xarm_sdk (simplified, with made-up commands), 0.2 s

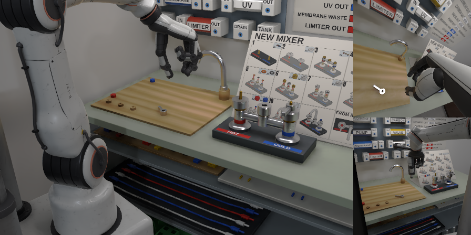R 512 156 178, 2 -1 -100, 95 -30 2, 34, tips 21 39 177, 34 94 178, 9 94 178, -14 57 94, -30 56 85. Base. Camera -274 -738 587, 59 68 -43, 74 -67 -4
arm.set_servo_cartesian([512.3, 155.7, 178.4, 178.7, 0.1, 72.7])
arm.set_gripper_position(212)
arm.move_thumb(20.7, 38.9, 176.9)
arm.move_index(34.1, 94.1, 178.4)
arm.move_middle(8.6, 94.4, 177.9)
arm.move_ring(-13.8, 56.9, 93.8)
arm.move_little(-30.5, 55.6, 84.6)
base.move(0.0, 0.0, 0.0)

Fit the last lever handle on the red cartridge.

arm.set_servo_cartesian([504.7, 189.9, 157.9, 178.7, 0.1, 63.7])
arm.move_thumb(20.9, 38.9, 176.9)
arm.move_middle(8.6, 94.4, 177.8)
arm.move_ring(-13.8, 56.9, 93.9)
arm.move_little(-30.2, 55.6, 84.2)
